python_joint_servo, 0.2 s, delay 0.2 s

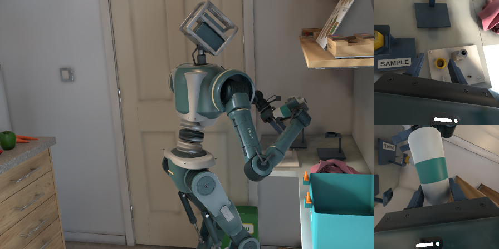R joints -9 35 9 131 -76 46 7, 398 -158 277, 52 85 3, -47 25 85, 55. L joints 45 33 -59 113 -131 66 10, 462 12 121, 37 -53 -76, -83 -57 0, 59. Torso joints 416. Base. Camera -775 -1600 675, 40 89 -24, 90 -42 -6
right.servo_j([-0.160, 0.615, 0.157, 2.289, -1.328, 0.810, 0.125])
right.gripper.move(0.055)
left.servo_j([0.784, 0.569, -1.021, 1.980, -2.279, 1.155, 0.179])
left.gripper.move(0.059)
torso.move(0.416)
base.move(0.000, 0.000, 0.000)

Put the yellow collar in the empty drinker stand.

right.servo_j([-0.124, 0.657, 0.171, 2.269, -1.239, 0.591, 0.760])
right.gripper.move(0.052)
left.servo_j([0.775, 0.538, -1.095, 1.827, -2.093, 1.032, -0.178])
